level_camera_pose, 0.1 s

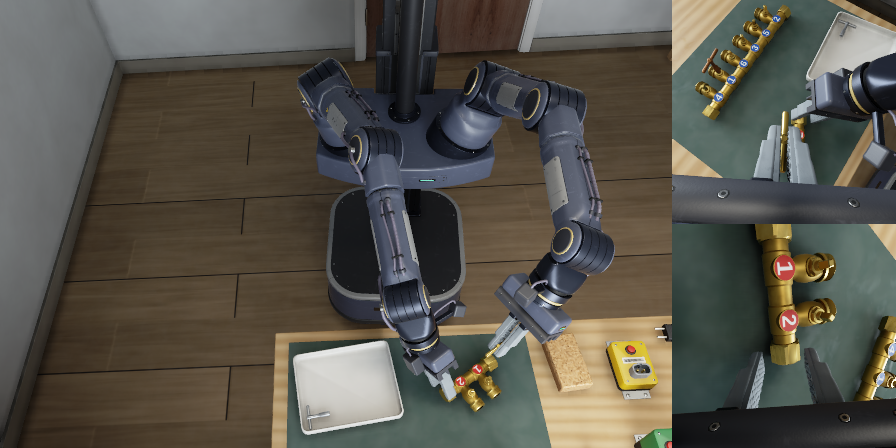R 159 1105 397, 33 86 -38, 48 -50 -72, 38. L 237 927 400, -46 82 -34, -52 6 85, 6. Camera 1941, -4 81 58, 100 4 0
R540776349533586462548450428038 L559732350454582466448506585006

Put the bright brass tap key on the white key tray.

R533771350 L556734350454581464445506583000
